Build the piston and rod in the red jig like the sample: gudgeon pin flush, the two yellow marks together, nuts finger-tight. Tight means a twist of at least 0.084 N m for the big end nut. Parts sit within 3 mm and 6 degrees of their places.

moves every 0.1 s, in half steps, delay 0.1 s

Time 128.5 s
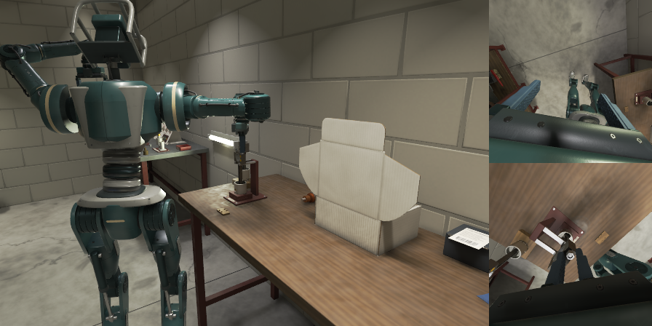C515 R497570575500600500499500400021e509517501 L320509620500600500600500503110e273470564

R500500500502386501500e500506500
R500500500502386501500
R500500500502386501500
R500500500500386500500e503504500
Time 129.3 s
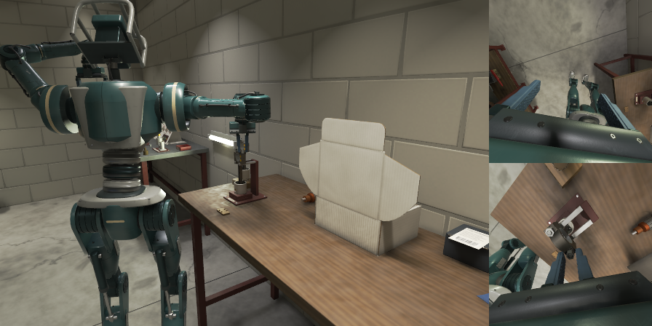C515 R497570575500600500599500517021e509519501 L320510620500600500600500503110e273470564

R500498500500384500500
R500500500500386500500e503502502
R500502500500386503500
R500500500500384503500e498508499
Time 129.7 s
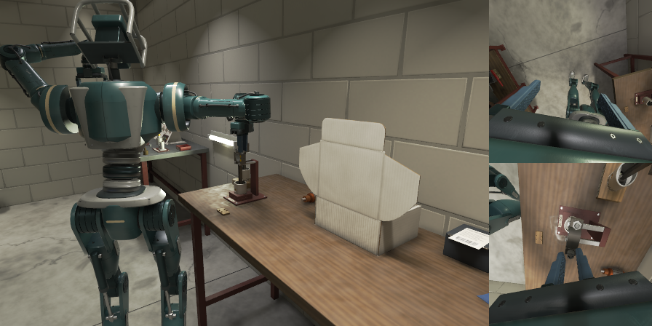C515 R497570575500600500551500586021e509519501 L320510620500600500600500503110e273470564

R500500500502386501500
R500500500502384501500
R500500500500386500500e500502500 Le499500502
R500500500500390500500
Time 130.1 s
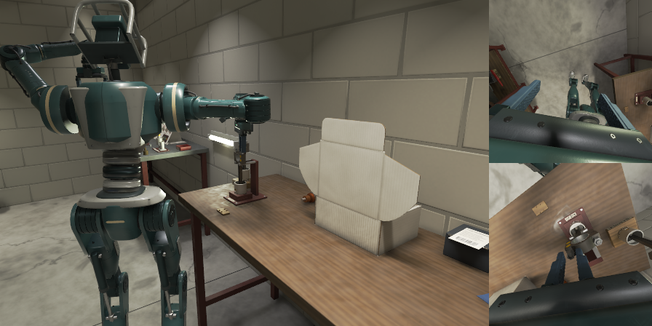C515 R497570575500600500466500594021e509519501 L320510620501600500600499503110e273470564

R500500500502408501500
R500500500502440501487e498502499
R500500500500490500500
R500500500498538499500
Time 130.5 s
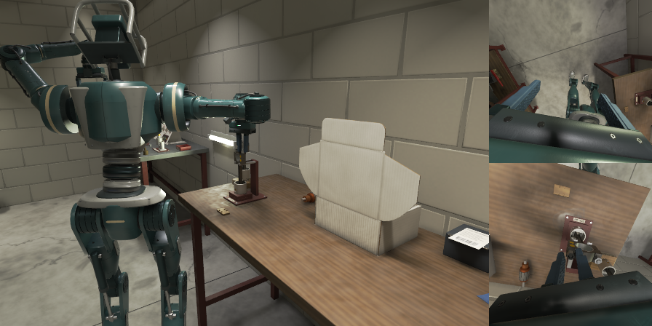C515 R497570575500600500415499553019e509519501 L320510620500600500600500503110e273471565

R500500500498578499500e499504502
R500500500498604499500
R500500500498614499500e500500503
R501500498498614499490
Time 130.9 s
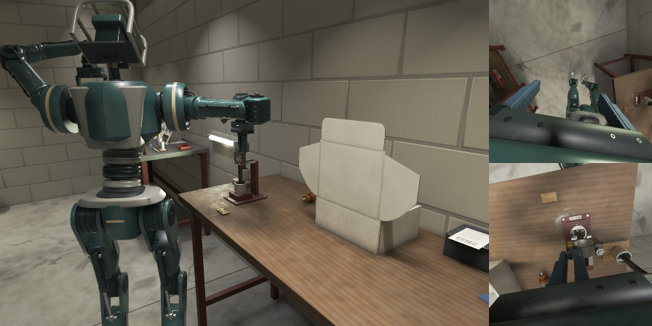C515 R496570576500600500452500588012e509519502 L320509620500600500600500503110e273470565

R501500498498614499500e500498497
R501500498498616499500
R501500498498616499500e501498498
R501500498498614499500
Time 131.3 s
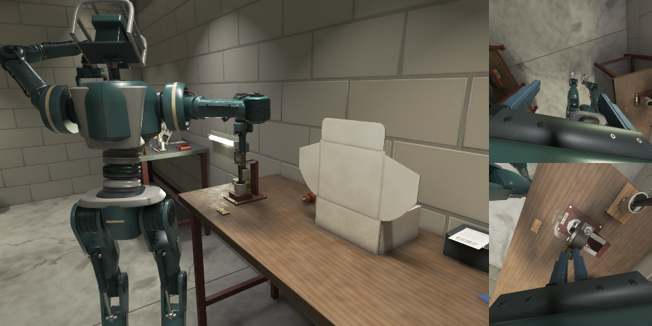C515 R496570576499600500536500593012e509519501 L320510621501600500600499503110e273470565

R501500498497616498500e503498502
R501500498497616498500
R501500498498616499500e501500498
R500500497498616499500
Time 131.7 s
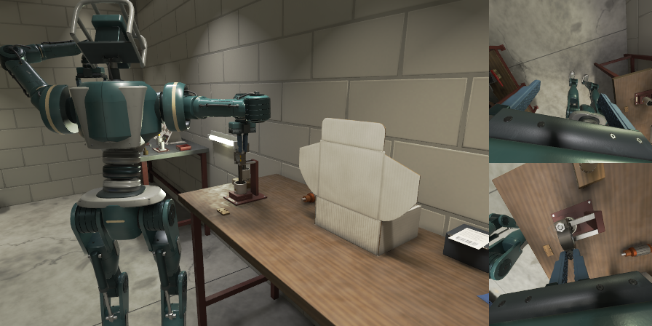C515 R497570576500600500595500533012e509518501 L320509621500600500600500503110e273470565

R500500497498616499500e500502500
R500500497498616499500
R500500497498614499500e502500501
R500500497497614500500
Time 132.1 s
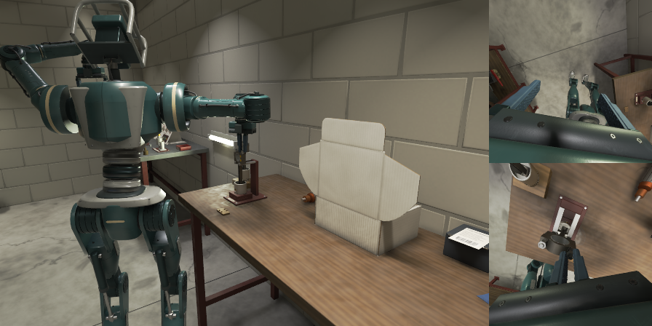C515 R497570576500600501586501448012e509518501 L320510621500600500600500503110e273471565

R500500497497616500500e500498503
R500500497497616500500
R498500499498616499500e502502501
R500500500497610498500
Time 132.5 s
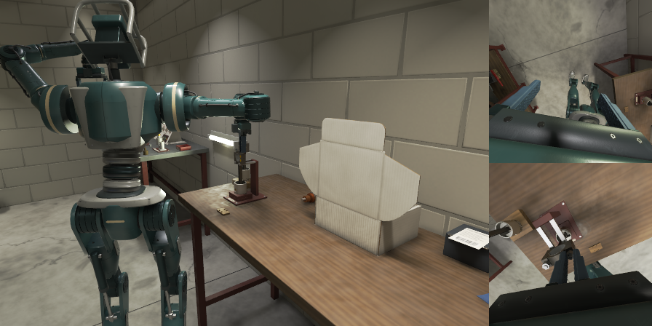C515 R497571576500600501515501401012e509518501 L320510621501600500600500503110e273471565

R500500500497582500500
R500500500500554500500
R500500500500542500500
R500500500500538500500e500506503
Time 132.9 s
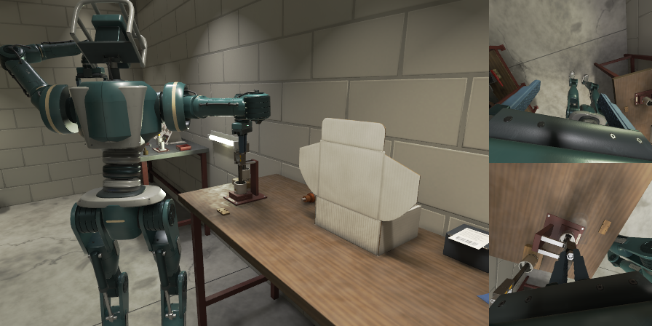C515 R497571575500600501454500411012e509517501 L320510620500600500600500503110e273470565

R500500500498538499500
R500500500500538500500
R500500500500544500500
R500500500498550499500
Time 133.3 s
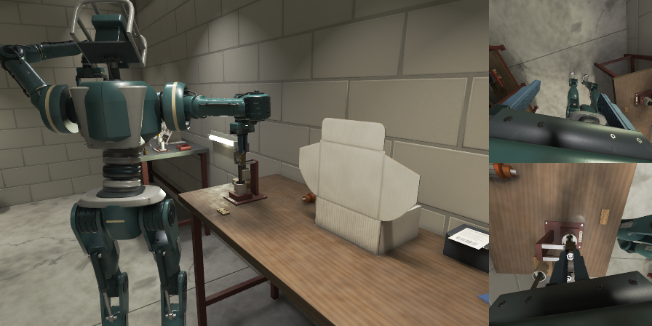C515 R497571575500600501430500429012e509517501 L320510620500600500600500503110e273470565

R500500500500532500500
R500500500500510500500
hold
hold
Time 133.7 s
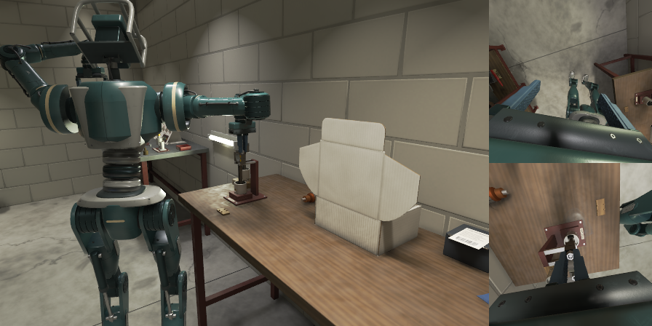C515 R497571575500600500415500447012e509516501 L320510620501600500600499503110e273470565

R500500500500476500510e500508503
R500500500500448500509
R500500500502418501500
R500498500500398503500e501506498
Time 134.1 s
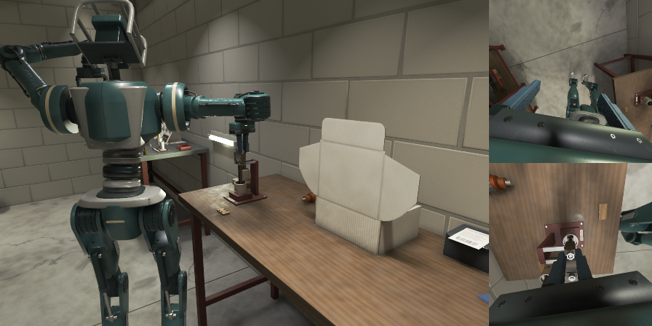C515 R497571575500600500427500432021e509517501 L320510620501600500600499503110e273471565

R500498500500388500500
R500500500500384500500
R500500500502384501500e500504500
R500500500502384501500
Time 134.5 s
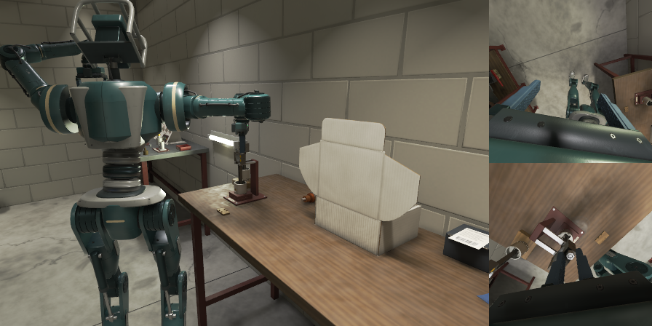C515 R497570575500600500499500400021e509517501 L320510620500600500600500503110e273470565

R501500498502384501500e500506500
R500500500500386500500
R500500500502386501500
R500500500502386501500e500504500
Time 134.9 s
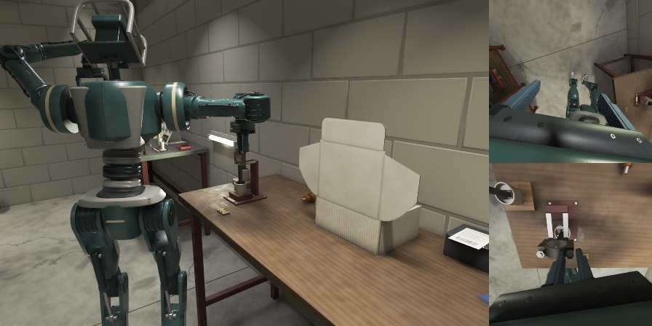C515 R497570575500600500576500435021e509518501 L320510620500600500600500503110e273470565

R500500500502386501500
R500500500502384501500e502504501
R500500500500384500500
R500500500500386500500e503502502
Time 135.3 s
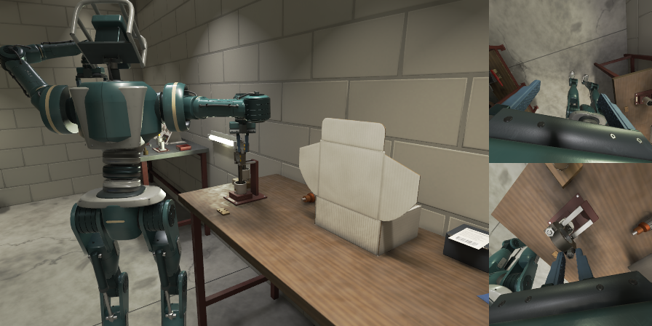C515 R497570575500600500599500517021e509519501 L320510620501600500600499503110e273470565

R500500500502384501500
R500500500502386501500e501502498
R500500500502386501500
R500500500502386501500e502504501
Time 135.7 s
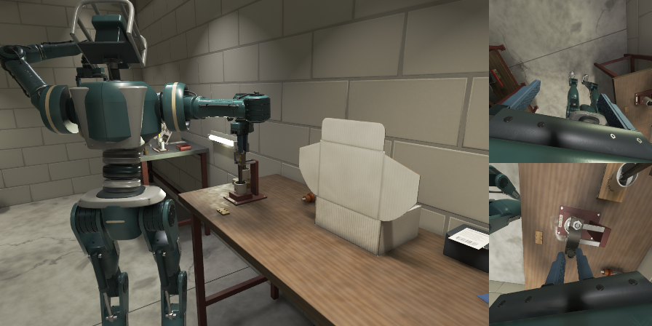C515 R497570575500600500550500586021e509519501 L320510620501600500600499503110e273471565

R500500500500384500500
R500500500500384500500e500506503 Le499500502
R500500500499386502500
R500500500500390503500e500502500
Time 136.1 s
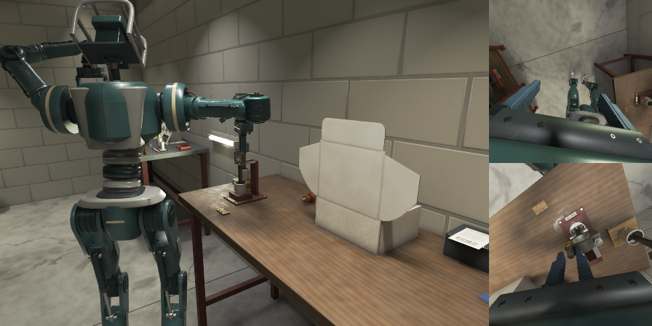C515 R497570575500600500466500594021e509519501 L320509620500600500600500503110e273471565

R500500500502410501500
R500498500500438500487
R500500500500488500500
R500500500500538500500e498502499
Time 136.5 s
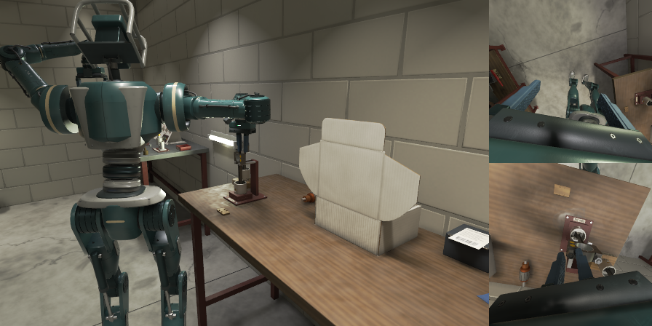C515 R497570575500600500415500552017e509519501 L320510620500600500600500503110e273471565

R500500500498580499500
R500500500498606499500e500502503
R501500498498614499495
R501500498498616499500e498502499
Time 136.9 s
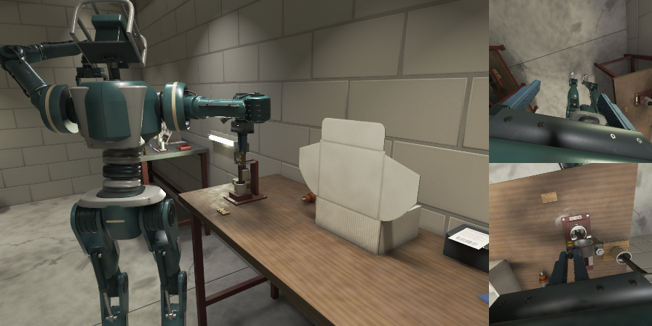C515 R496570576500600500452500588012e509519502 L320510620500600500600500503110e273471565

R501500498498614499500
R501500498498614499500e500500497
R501500498498616499500
R501500498498616499500e502496501
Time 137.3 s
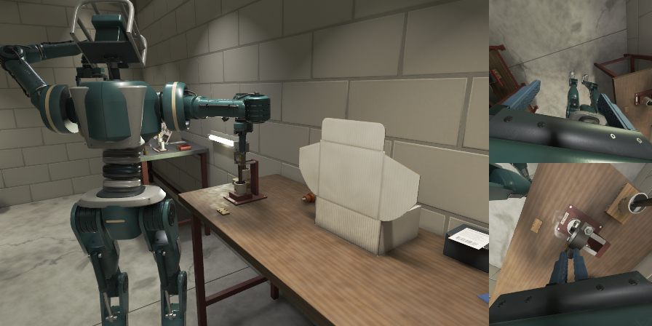C515 R496570576499600500536500593012e509519501 L320510621500600500600500503110e273471565

R501500498497616498500e502500501
R501500498497610498500
R501500498498582499500
R501500498498554499500e503500500
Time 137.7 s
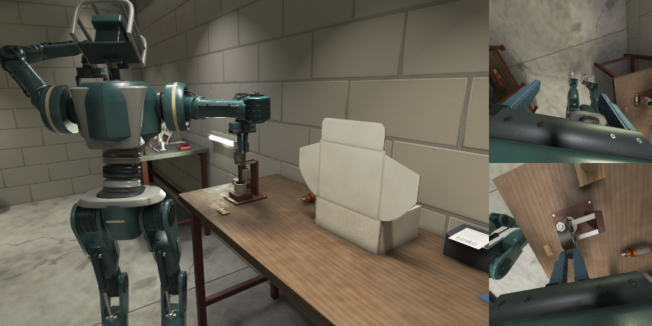C515 R496570576500600500594500534012e509519501 L320510621501600500600500503110e273471565

R501500498498542499500
R501500498498538499500
R501500498500538500500
R501500498500544500500
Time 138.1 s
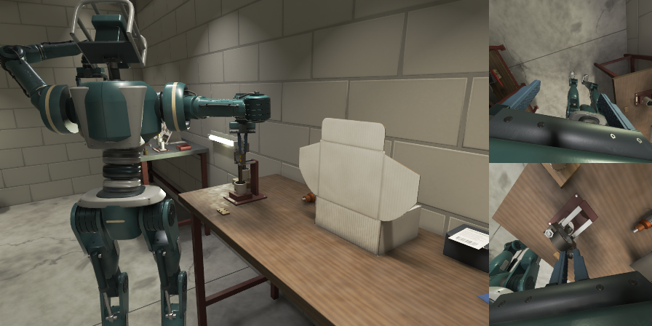C515 R497570576500600500600500498012e509518501 L320510621500600500600500503110e273471565

R501500498498570499500e501502498
R501500498498598499500
R501500498498612499500e502502501
R501500498497614498500
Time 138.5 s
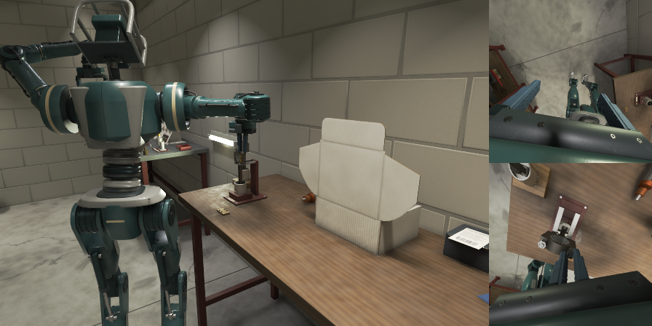C515 R497570576499600501585501448012e509518501 L320510621500600500600500503110e273471565

R501500498497614498500e502498504
R501500498498614499500
R501500498498616499500e500498500
R500500500498616499500
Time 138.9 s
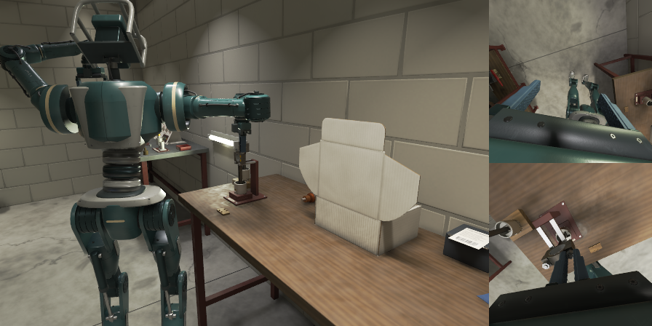C515 R497570576500600501516501401012e509518501 L320510621501600500600499503110e273471565

R500500500498614499500e502502501
R500500500498610499500
R500500500498592499500
R500500500498566499500e502500501
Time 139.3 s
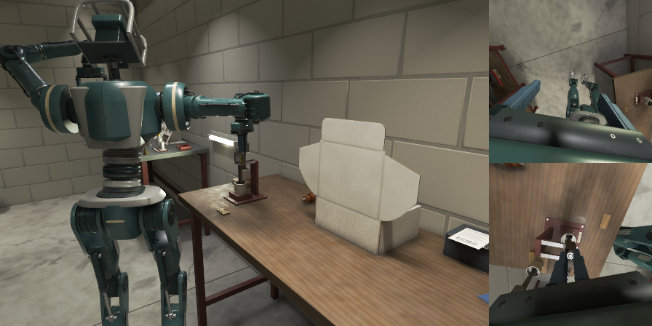C515 R497570576500600501435501424012e509517501 L320509620500600500600500503110e273471565

R500500500500536500500
hold
hold
R500500500500476500510
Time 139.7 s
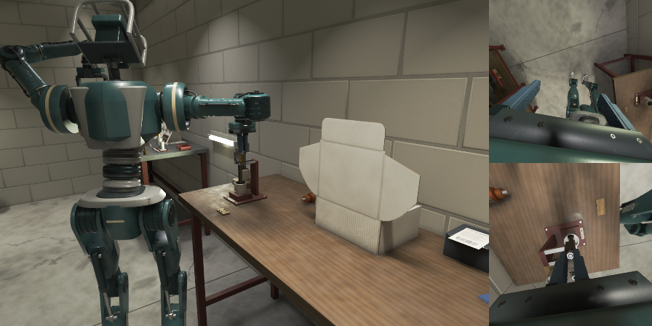C515 R497570576500600501415500448012e509517501 L320510620501600500600499503110e273471565

R500500500499448502509
R500500500499418502500e503504500
R500500500502396501500
R500500500502388501500e500504497
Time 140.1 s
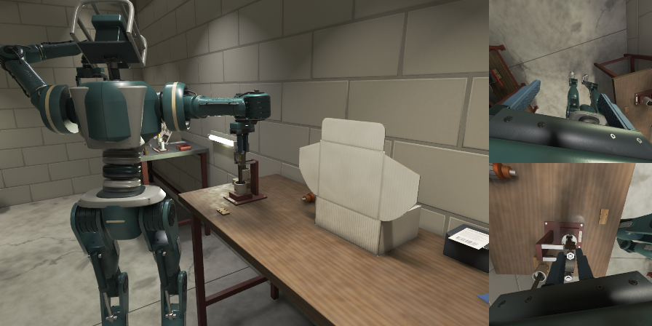C515 R497570575500600500439500420021e509517502 L320509620500600500600500503110e273470565

R500500500502386501500
R500500500502384501500e500504500
R500500500500386500500
R500500500502384501500e502506501
